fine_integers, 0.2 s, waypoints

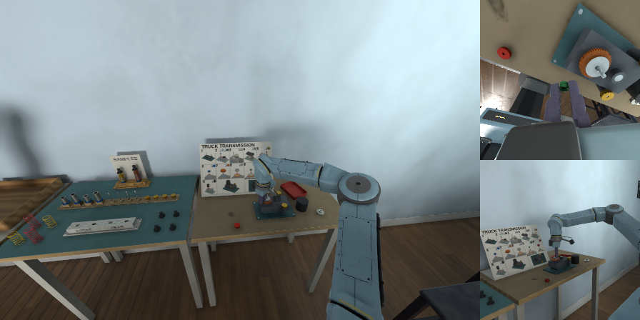R 615 7 914, 0 0 -100, 65 -76 0, 13. Camera 30 174 1488, 86 -10 -51, -11 -99 0
61481,695,91352,29464,10776,-9,1279

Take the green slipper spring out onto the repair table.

58558,3249,87254,29496,10790,-26,0
